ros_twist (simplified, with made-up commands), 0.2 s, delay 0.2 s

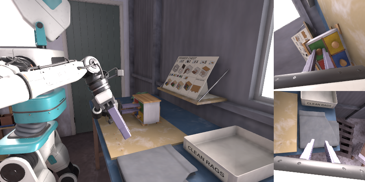R 451 -362 183, 45 -14 -88, 1 -99 15, 40. L 566 90 118, 98 20 0, -6 30 -95, 25. Base. Camera 411 -871 448, 15 96 -22, 99 -16 0

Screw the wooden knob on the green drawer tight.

right_twist: {linear: {x: 0.000, y: 0.000, z: 0.000}, angular: {x: 0.00, y: 0.00, z: 0.00}}
right_gripper: {position: 0.040}
left_twist: {linear: {x: -0.004, y: -0.002, z: 0.001}, angular: {x: -0.02, y: 0.01, z: 0.00}}
left_gripper: {position: 0.040}
cmd_vel: {linear: {x: 0.000, y: 0.000}, angular: {z: 0.00}}
